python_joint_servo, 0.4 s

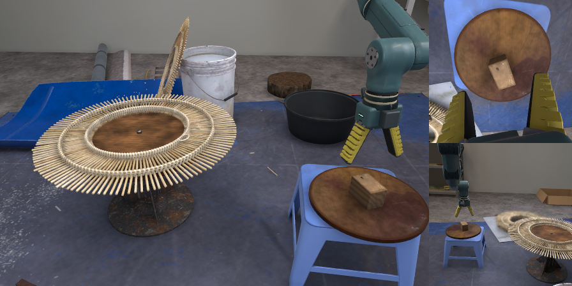R joints -14 -23 47 46 1 -66 -7, 326 25 344, 8 4 -100, -35 94 1, 92. Torso joints 19. Base. Camera 1019 -208 778, -85 -16 -51, -17 99 -3
arm.servo_j([-0.251, -0.393, 0.823, 0.808, 0.016, -1.148, -0.117])
arm.gripper.move(0.092)
torso.move(0.019)
base.move(0.000, 0.000, 0.000)

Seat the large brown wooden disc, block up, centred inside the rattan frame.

arm.servo_j([-0.261, -0.337, 0.741, 0.751, 0.023, -1.035, -0.189])
